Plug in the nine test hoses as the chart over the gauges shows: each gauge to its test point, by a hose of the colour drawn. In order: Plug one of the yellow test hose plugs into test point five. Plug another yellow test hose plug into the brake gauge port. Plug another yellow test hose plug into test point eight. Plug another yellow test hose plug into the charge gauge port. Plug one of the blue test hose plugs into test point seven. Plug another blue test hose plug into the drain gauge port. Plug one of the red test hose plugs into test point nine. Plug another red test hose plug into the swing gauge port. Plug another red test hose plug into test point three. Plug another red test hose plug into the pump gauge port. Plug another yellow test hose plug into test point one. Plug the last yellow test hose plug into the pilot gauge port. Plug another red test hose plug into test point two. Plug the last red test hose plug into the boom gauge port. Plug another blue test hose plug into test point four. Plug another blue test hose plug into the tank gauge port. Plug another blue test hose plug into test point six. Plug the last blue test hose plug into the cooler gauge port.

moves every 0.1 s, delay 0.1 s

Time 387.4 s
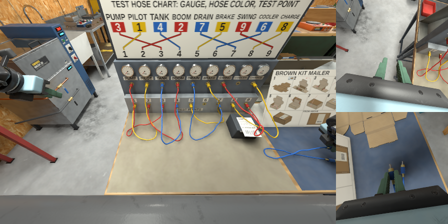C547 R678616310555584499498501400014e642542240 L388569344501582557600500499027e353531245 E500547

R471446512499477503500
R466449514499475503500
R463452516498474504500
R461453517497474504500
R460454517497474504500
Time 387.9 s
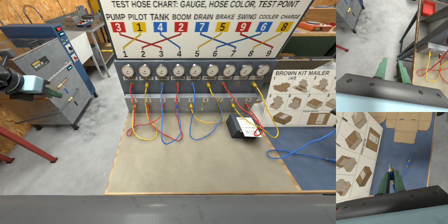C547 R662587317545587521541500409014e643540229 L388569344501582557600500499027e353531245 E500547

R459454517497474504500
R460454517497474504500
R461454516496474503500e497484520
R463453515496475502500e496480522
R467451514497477502500e494478524
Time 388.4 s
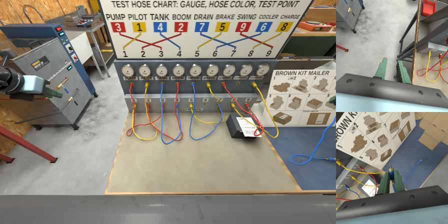C547 R640562327525591533580500440014e642535237 L388569345501582557600500499027e353531245 E500547

R472450512496479502500e491478525
R477448509497481502500e488476524
R482446507497483501500e487472522
R487447506497485500500
R489446505498486500500
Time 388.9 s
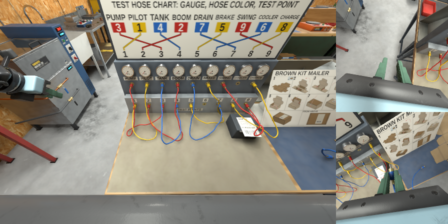C547 R626534332509594534597500475014e637521249 L388570344501582557600500499027e353531245 E500547

R489450504498487500500
R483460506500488500500
R475475509501490500500
R470502510503494500500
R467525510505498500500
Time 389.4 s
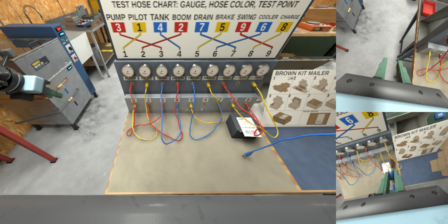C547 R617510336500594534600500499014e628508260 L388569344501582557600500499027e353531245 E500547

R468535510505500500500e508513495
R468536509504500501500e506513498
R467538506504500501500e506515499
R468542501503500501500e506514498
R468543489503500501500
